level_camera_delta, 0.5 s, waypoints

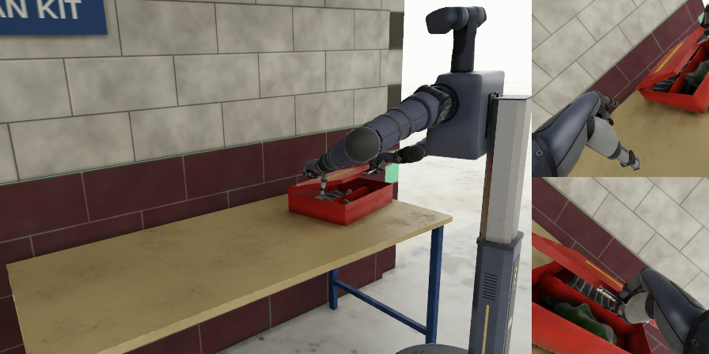R 459 491 1882, -39 84 38, -61 -55 58, 0, tips 15 40 124, 20 49 125, 4 46 123, -13 50 121, -29 53 109. L 172 442 1563, -13 90 42, 27 44 -86, 72, tips 15 12 123, 15 -105 124, 7 -44 74, -10 -40 67, -21 -39 60. Base. Camera 697, -1 25 97, 100 4 0

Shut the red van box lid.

R486498512500500501500t504529486i499486493m501497498r501497499l501496499 L499501501500501500499t500499500i500500500m500500500r500500500l500500500 B500500501
